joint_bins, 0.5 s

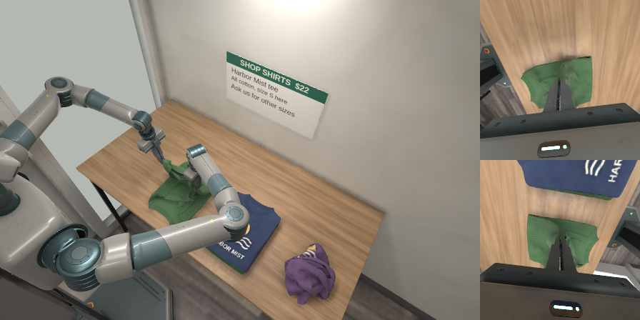R joints 79 37 -88 102 -100 78 -24, 617 -138 201, 7 14 -99, -100 0 -7, 4. L joints 93 30 -109 101 -92 63 -20, 618 103 202, 7 -14 -99, 100 -1 7, 4. Torso joints 886. Base. Camera 89 -698 1319, 53 33 -78, 57 -82 4

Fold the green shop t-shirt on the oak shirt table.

112 137 118 163 88 117 160 0 116 136 116 166 74 116 175 11 128 128 128 128
